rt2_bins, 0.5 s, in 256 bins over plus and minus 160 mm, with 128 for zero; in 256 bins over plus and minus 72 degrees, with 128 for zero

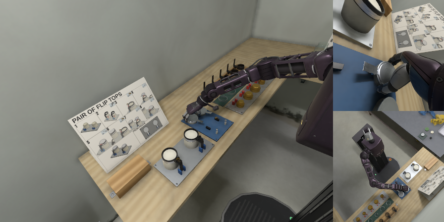R 572 -85 823, 17 -7 -98, 54 84 3, 63, tips 13 1 104, 20 77 105, 5 77 105, -8 34 56, -18 33 50. Base. Camera 150 488 1512, 56 -51 -65, -74 -66 -12

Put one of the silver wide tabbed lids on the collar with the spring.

0 128 128 128 128 128 128 106 128 132 128 128 126 128 128 126 128 128 128 125 128 128 126 128 128 128
